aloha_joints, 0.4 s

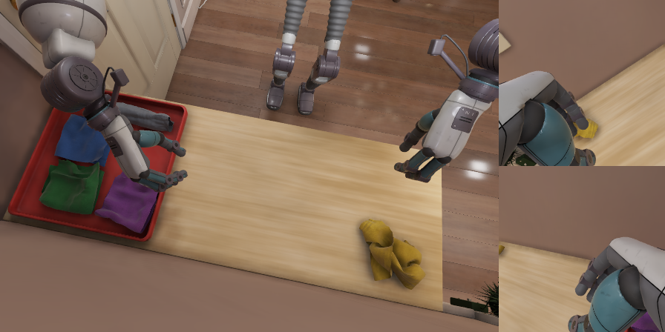R joints 121 65 -102 84 129 -44 7, 809 -350 148, -19 63 -75, 98 15 -12, 32, tips 21 32 153, 30 84 154, 6 84 155. L joints 144 53 -120 120 57 -52 75, 729 159 193, 8 -8 -99, -99 14 -9, 32, tips 21 -32 153, 30 -84 154, 6 -84 155. Torso joints 402. Base. Camera 980 -177 765, -29 -1 -96, -14 99 3
[2.515, 0.928, -2.086, 2.101, 0.989, -0.907, 1.304, 0.26, 0.021, -0.032, 0.153, 0.030, -0.084, 0.154, 0.006, -0.084, 0.155, 2.104, 1.128, -1.773, 1.458, 2.260, -0.760, 0.115, 0.26, 0.021, 0.032, 0.153, 0.030, 0.084, 0.154, 0.006, 0.084, 0.155, 0.402, 0.000, 0.000, 0.000]

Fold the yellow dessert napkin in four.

[2.515, 0.928, -2.086, 2.101, 0.990, -0.907, 1.304, 0.27, 0.021, -0.033, 0.153, 0.030, -0.084, 0.154, 0.006, -0.084, 0.155, 1.917, 1.126, -1.606, 1.456, 2.576, -0.755, -0.054, 0.27, 0.021, 0.032, 0.153, 0.030, 0.084, 0.154, 0.006, 0.084, 0.155, 0.402, 0.000, 0.000, 0.000]
